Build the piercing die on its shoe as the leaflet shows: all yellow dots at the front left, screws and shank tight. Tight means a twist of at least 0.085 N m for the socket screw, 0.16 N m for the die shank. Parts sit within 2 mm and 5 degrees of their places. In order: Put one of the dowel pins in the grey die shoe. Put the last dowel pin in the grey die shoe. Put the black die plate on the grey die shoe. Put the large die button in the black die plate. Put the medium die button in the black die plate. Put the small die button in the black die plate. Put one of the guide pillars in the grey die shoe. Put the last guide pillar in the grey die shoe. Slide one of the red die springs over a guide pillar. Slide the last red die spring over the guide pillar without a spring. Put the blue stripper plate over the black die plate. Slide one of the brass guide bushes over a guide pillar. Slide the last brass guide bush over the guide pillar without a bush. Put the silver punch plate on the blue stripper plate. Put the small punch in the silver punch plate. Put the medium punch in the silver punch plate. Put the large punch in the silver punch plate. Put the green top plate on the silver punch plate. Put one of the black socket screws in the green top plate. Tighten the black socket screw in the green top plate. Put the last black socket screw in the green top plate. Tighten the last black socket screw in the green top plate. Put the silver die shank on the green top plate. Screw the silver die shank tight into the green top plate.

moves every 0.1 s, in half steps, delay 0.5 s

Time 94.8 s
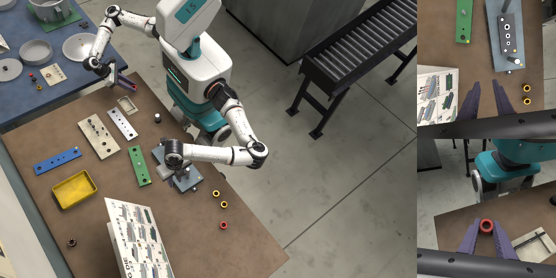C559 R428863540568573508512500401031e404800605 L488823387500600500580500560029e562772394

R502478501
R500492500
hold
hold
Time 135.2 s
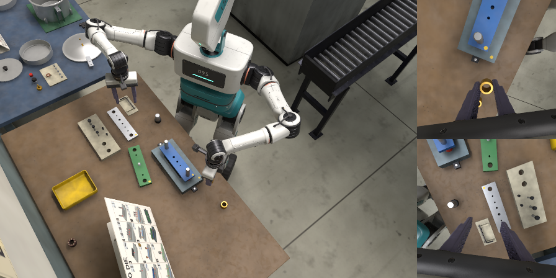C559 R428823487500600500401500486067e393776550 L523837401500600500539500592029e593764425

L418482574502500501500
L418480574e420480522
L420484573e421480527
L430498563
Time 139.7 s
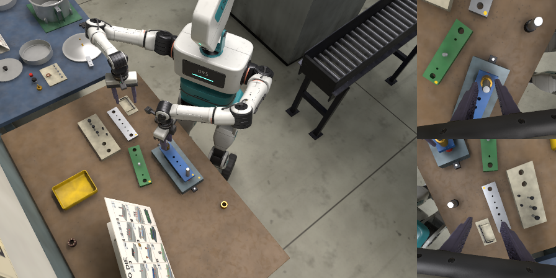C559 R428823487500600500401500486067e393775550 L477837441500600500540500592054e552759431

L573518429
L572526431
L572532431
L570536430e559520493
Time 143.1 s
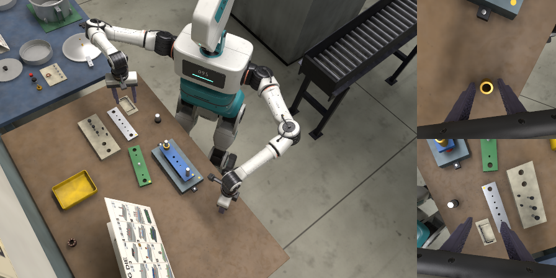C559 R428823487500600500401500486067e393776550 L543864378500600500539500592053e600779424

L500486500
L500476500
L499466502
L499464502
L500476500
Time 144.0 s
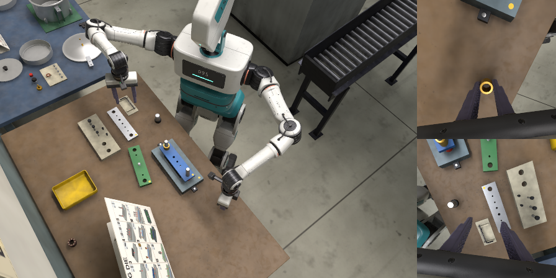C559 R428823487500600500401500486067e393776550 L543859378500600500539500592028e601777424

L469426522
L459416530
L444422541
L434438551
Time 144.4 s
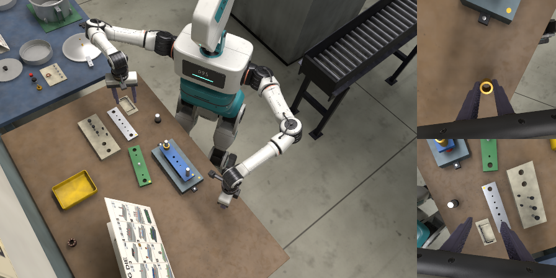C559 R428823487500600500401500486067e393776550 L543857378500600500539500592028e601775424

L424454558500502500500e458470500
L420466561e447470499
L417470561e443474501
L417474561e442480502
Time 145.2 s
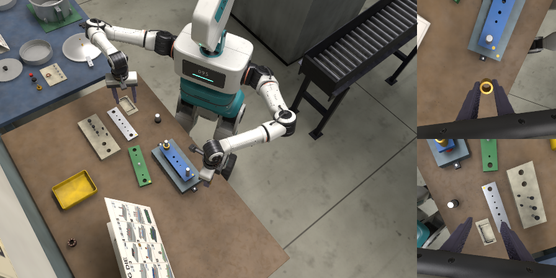C559 R428823487500600500401500486067e393775550 L519831396501600500540500592028e586762425

L490516507
hold
L500500500
hold
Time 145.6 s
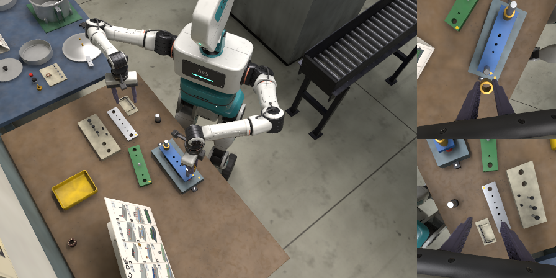C559 R428823487500600500401500486067e393775550 L504828407501600499540500592028e576760425

hold
hold
L500508500
L500514500
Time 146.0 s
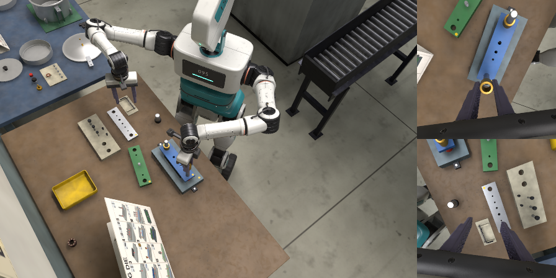C559 R428823487500600500401500486067e393775550 L502831408500600500540500592028e575761425

L500516500
L500516500
L500518500
L500522500
L500532500
L500540500
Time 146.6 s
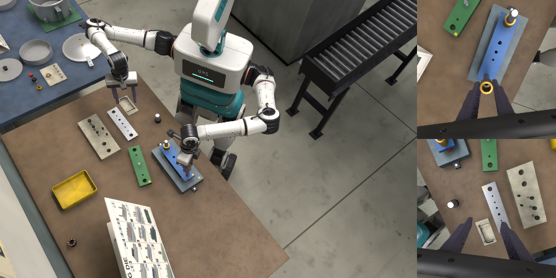C559 R428823487500600500401500486067e393776550 L502832408500600500540500592028e575762425

L500542500
L499540502
L500532500
L500522500
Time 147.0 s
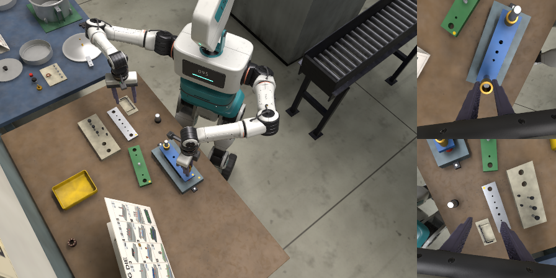C559 R428823487500600500401500486067e393775550 L502837408500600500540500592028e575764424

L500512500
L500504500
hold
hold
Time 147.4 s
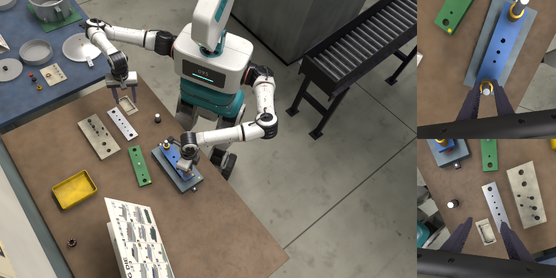C559 R428823487500600500401500486067e393776550 L502846408500600500540500592028e574768423

L500498500502500501514
L500498500500500500512
hold
hold
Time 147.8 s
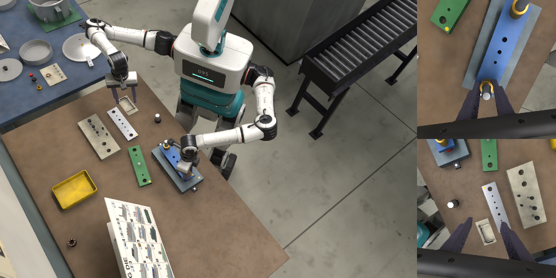C559 R428823487500600500401500486067e393775550 L502849408500600500540500592028e574769423

hold
hold
hold
hold
R491518496500492500513 L500482500
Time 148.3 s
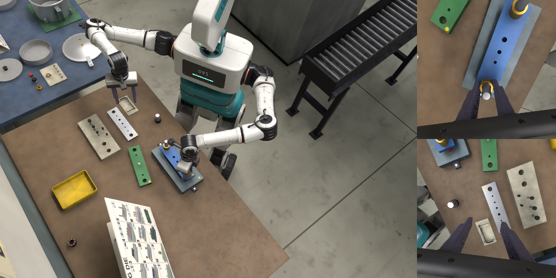C559 R428823487500600500401500486067e393775550 L502849408500600500540500592040e574769423

R480538490500482500500 L506464499502502501500
R475562490500472500500 L537456492502506501500
R474580489500466500500 L573456484500512500500
R475588487500462500500 L588452480498510499500e582476509
R475586490500464500500 L588448484e576474515
R479578492499468502500 L585442492501500496500
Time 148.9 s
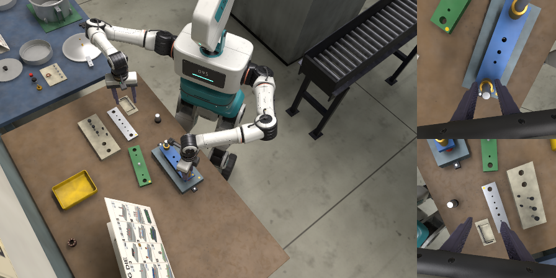C559 R427826486500600500402500481067e392777551 L502846408500600500540500592040e575768423

R483566493499472502500 L580438501499496494500
R489548495498480499500 L573440522497494493500
R495534497498486499500 L567448548499492494500
R498518499 L567468565501490496500
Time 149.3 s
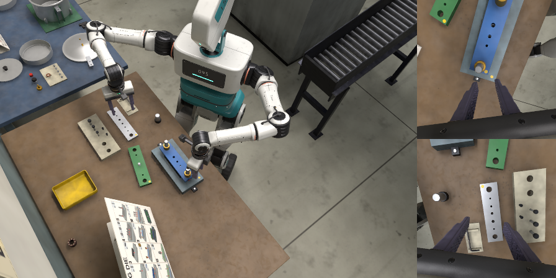C559 R422841484500600501408501460080e392781552 L515837405499600499546501589040e588764424

R500506500499498502500 L570490567500492497500e568498532
L574512548502494501500
R502500501500500500500 L574522521
L555518485505500503500
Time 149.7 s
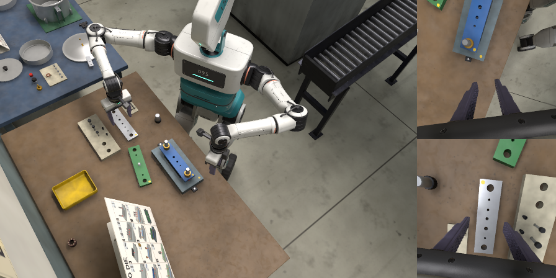C559 R418856483501600500419501441080e392785553 L534823408503600498543501590040e606759430

L528508461505504503500
R498500499 L511502468
hold
L501500498500500500500
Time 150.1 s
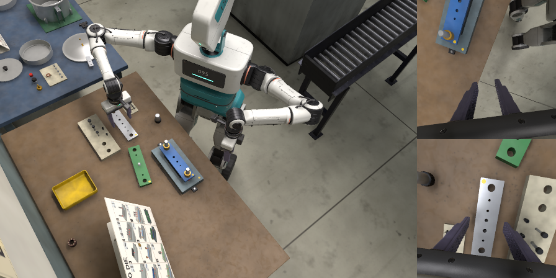C559 R418858483500600500421500439080e392785553 L547821419503600497539501592040e619760436

hold
hold
R500516500e501498498
R502532501e501500498
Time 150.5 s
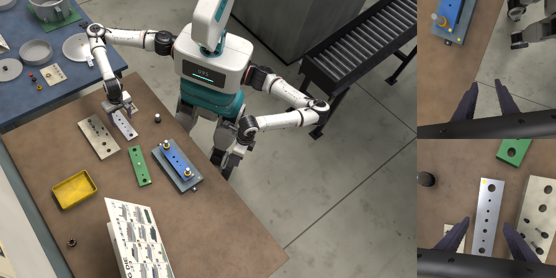C559 R418858482500600500421500439080e392785553 L555823414500600500540500592040e625765439

R502536501e498504496
R502528501
R500516500
hold
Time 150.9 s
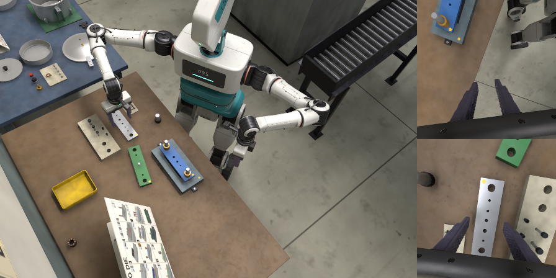C559 R418858482500600500421500439080e392785553 L555823414500600500540500592040e625765439

hold
R500500500500500500464
hold
hold
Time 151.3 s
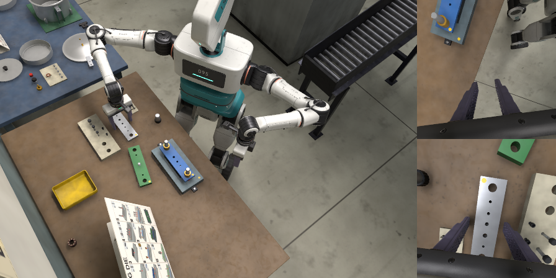C559 R418865483500600500421500439080e392786552 L555823414500600500540500592040e625765439

hold
hold
hold
R500498500
R500488500
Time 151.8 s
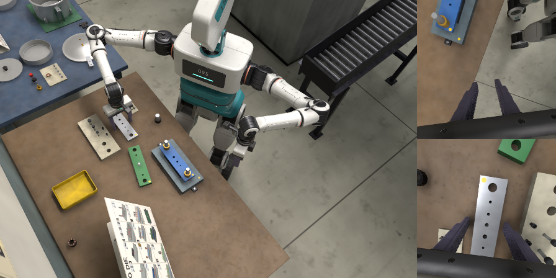C559 R418865483500600500421500439077e392786552 L555823414500600500540500592040e625765439

R500474500
R501458498
R501454498
R501462498
hold
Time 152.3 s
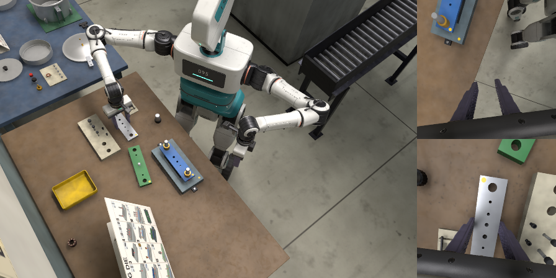C559 R418865483500600501421501439056e392786552 L555823414500600500540500592040e625765439

R501488498
hold
hold
hold
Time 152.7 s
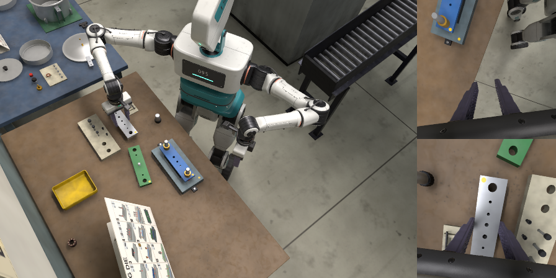C559 R418858483500600500421500439056e392785553 L555823414500600500540500592040e625765439

R510470493
R522444484
R537420470
R549412459e501468437
R562416448e507460419
R571428442e512460411
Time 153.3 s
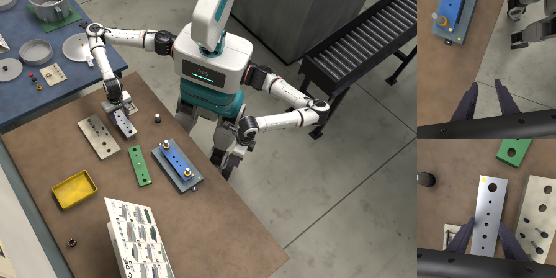C559 R418857483500600501421501439056e392784552 L555823414500600500540500592040e625765439

R577444437e520466404
R581456432e529466401
R585466430e538466402
R587472430e547470403
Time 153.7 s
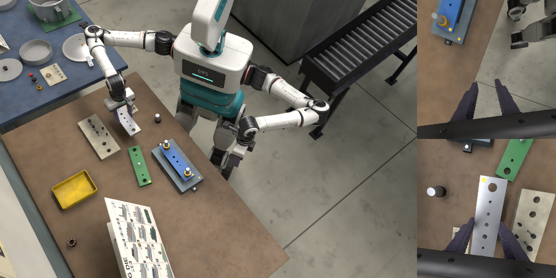C559 R425844477500600501421500439056e392780543 L555823414500600500540500592040e625765439

R587476430
R587478430
R586478429497502500500
R586476429
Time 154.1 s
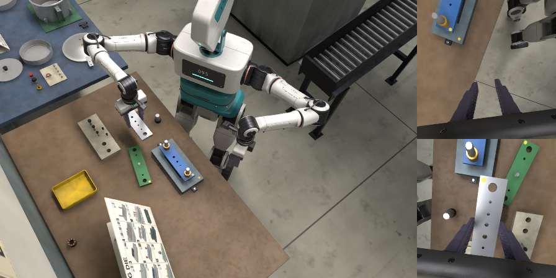C559 R444832461500600501421501439056e399771517 L555824414500600500540500592040e625765439

R586476429
R583482432
R572500441
R557516452498500499500
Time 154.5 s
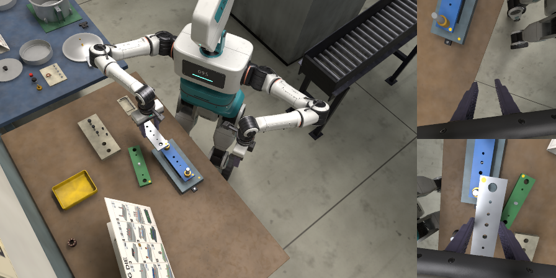C559 R463828446500600501420501439056e413767496 L555823414500600500540500592040e625765439

R533524467
R518524481
R506512492
hold
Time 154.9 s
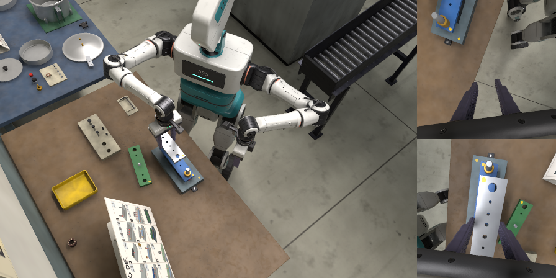C559 R482825431499600501420500440056e430765482 L555823414500600500540500592040e625765439

R497492500
hold
hold
hold
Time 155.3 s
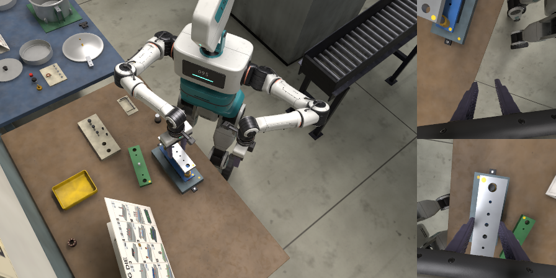C559 R489832425500600501420500440056e436769478 L555823414500600500540500592040e625765439

R500500503
R500508503
R500510503
R500506503
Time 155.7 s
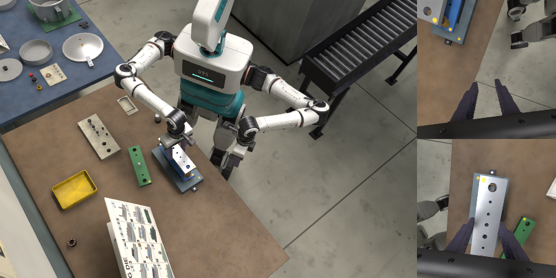C559 R489832425500600500420500440056e436769478 L555823414500600500540500592040e625765439

R500508503
R500512500
R500520500
R502524501
R500522503
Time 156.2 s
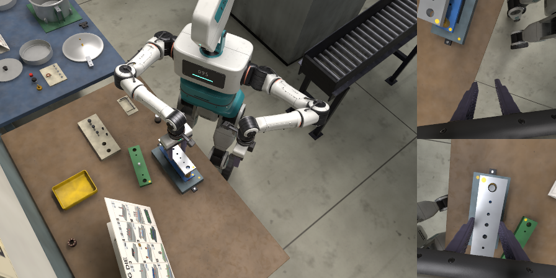C559 R489835425500600500420500440056e435770478 L555823414500600500540500592040e625765439

R500512500
R500502500
hold
hold
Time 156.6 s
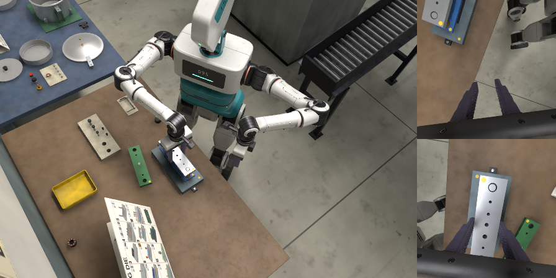C559 R489839425500600500420500440056e435772477 L555823414500600500540500592040e625765439

R500500503500500500514
R502500501500500500511
hold
hold
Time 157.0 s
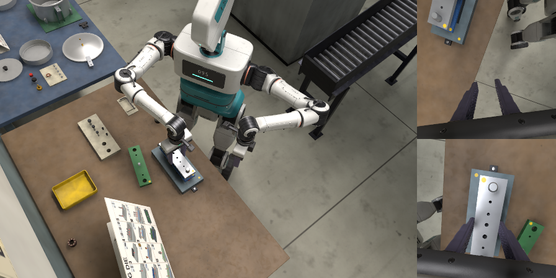C559 R489844425500600500420500440056e435774477 L555823414500600500540500592040e625765439

R499502502
hold
hold
hold
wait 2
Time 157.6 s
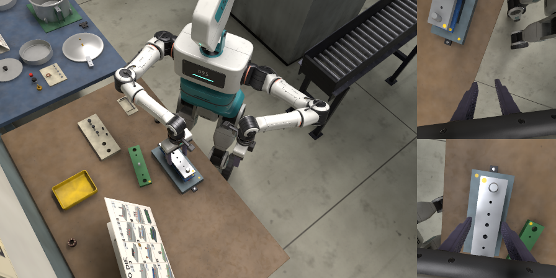C559 R489844425500600500420500440068e435774477 L555823414500600500540500592040e625765439

R500480500
R496458502e498472506
R473442510
R446438520
R422454530
R410476536
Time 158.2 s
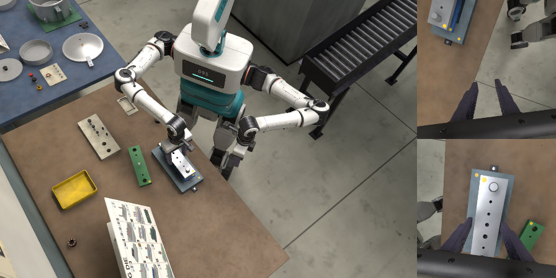C559 R489844426500600500420500440067e435774477 L555823414500600500540500592040e625765439

R404494537
R404502537
R406506538
R406508538
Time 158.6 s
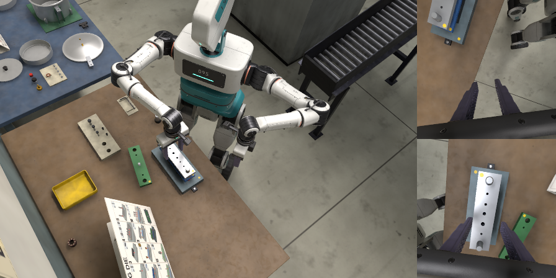C559 R483833428500600500420500440067e430768481 L555823414500600500540500592040e625765439

R404508537
R404508537
R404508537e461506568
R404508537500500500462
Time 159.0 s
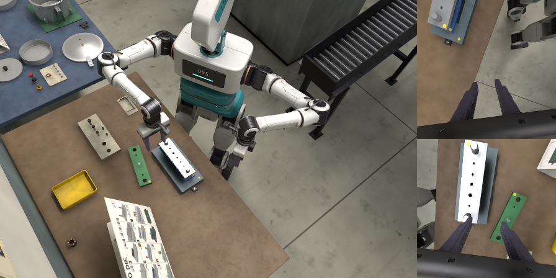C559 R460830436500600500420500440067e411769497 L555823414500600500540500592040e625765439

R404506537
R404508537
R404508537
R404512537
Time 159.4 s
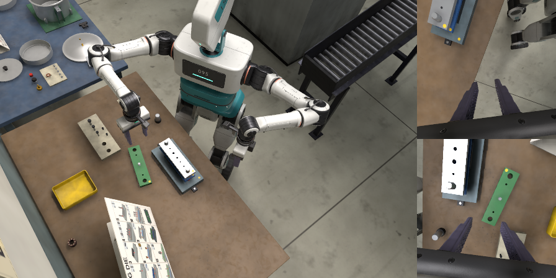C559 R439832445500600500420500440067e401772512 L555823414500600500540500592040e625765439

R408522535
R412532533
R430542529
R448546522
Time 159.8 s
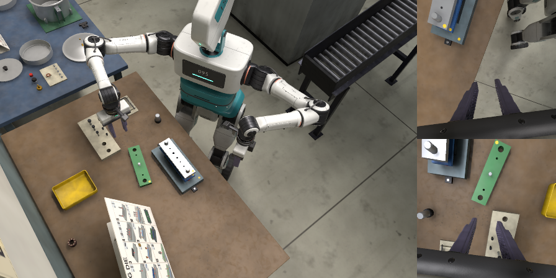C559 R418834453501600499420500440029e395775526 L555823414500600500540500592040e625765439

R466542513e498506513
R481534506
R493518503
hold
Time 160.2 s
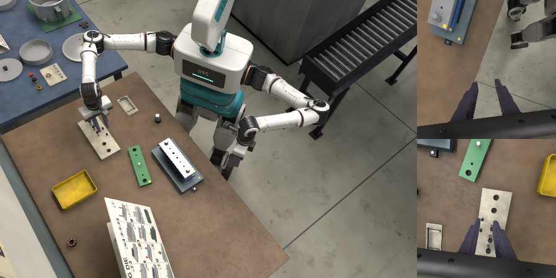C559 R399839460501600500420501440029e393779536 L555823414500600500540500592040e625765439

R500500500
hold
R500502500
R500514500
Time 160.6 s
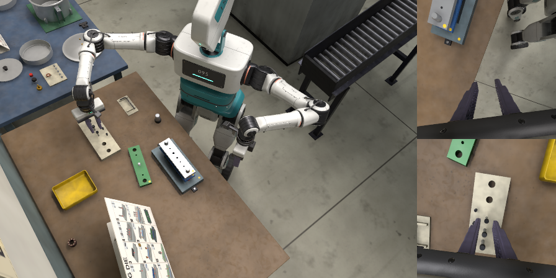C559 R393847462501600500420500440029e392780538 L555823414500600500540500592040e625765439

R502526501
R502530501
R500524500
R500514500
hold
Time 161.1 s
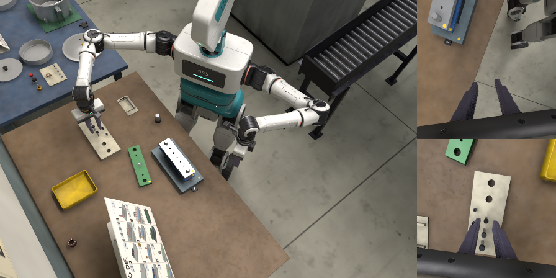C559 R392848463500600500420500440029e392781538 L555823414500600500540500592040e625765439

hold
R500500500500500500471
hold
hold
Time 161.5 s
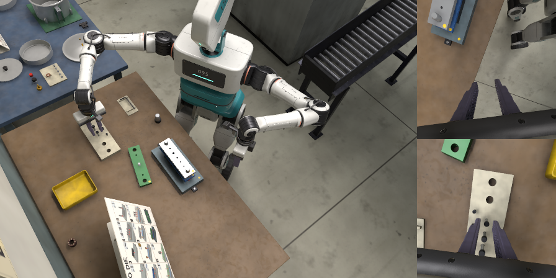C559 R393854463500600500420500440029e392782538 L555823414500600500540500592040e625765439

hold
hold
hold
R500496500
R500484500
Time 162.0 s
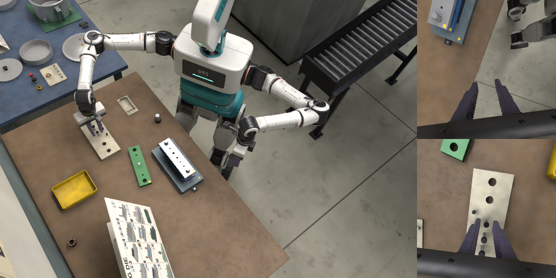C559 R393854463500600500420500440021e392783538 L555823414500600500540500592040e625765439

R500468500
R500454500
R502452501
R502470501
hold
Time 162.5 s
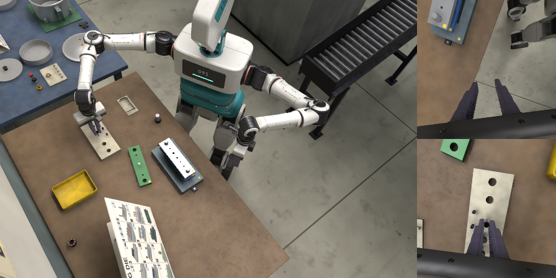C559 R393853463500600500420500440012e392782538 L555823414500600500540500592040e625765439

hold
hold
R512480494
R527458487
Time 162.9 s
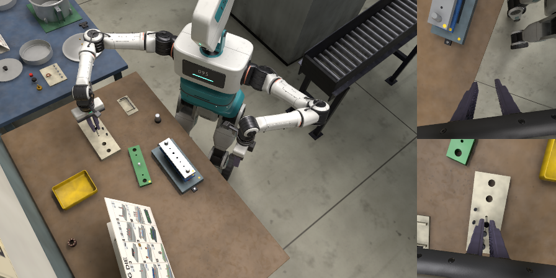C559 R393844463500600499420500440012e392780538 L555823414500600500540500592040e625765439

R547438479
R563432474
R572434468
R580446464e516466450
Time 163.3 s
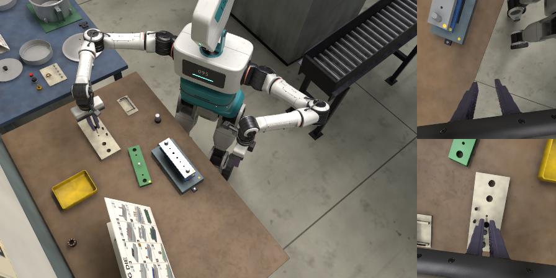C559 R394843462501600500420500440012e392780538 L555823414500600500540500592040e625765439

R587460461500500500500
R592470460
R595478460
R595486460
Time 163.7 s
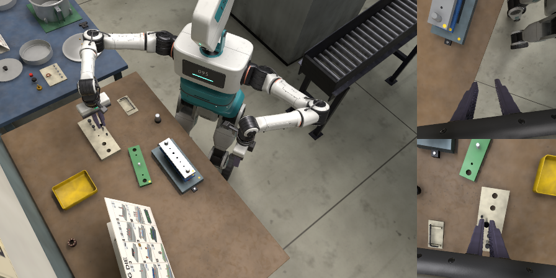C559 R406829457500600500420500440012e394774530 L555823414500600500540500592040e625765439

R595490457
R595492457
R596492458e547478435
R596492458
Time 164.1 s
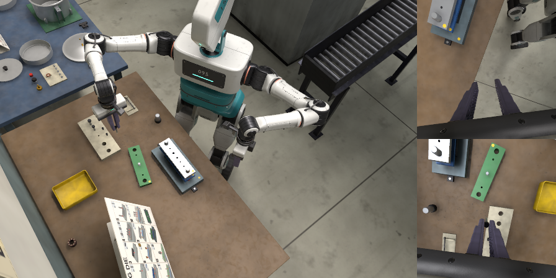C559 R423822450500600500420500440012e398770521 L555823414500600500540500592040e625765439

R595492457
R596492458
R596490458
R596492458
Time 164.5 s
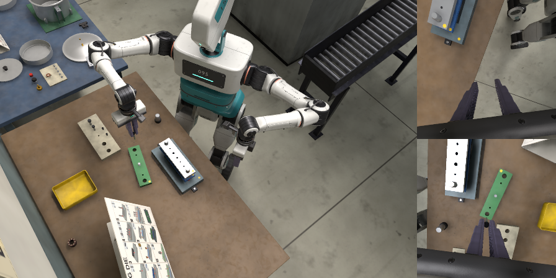C559 R444820441500600500420500440012e406766506 L555823414500600500540500592040e625765439

R595500457
R591510459499500502500
R576524466
R560534474
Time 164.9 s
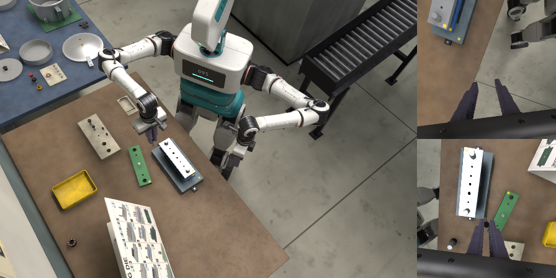C559 R468818431500600500420500440012e422762489 L555823414500600500540500592040e625765439

R537536482
R520532490
R508520496
R503506500
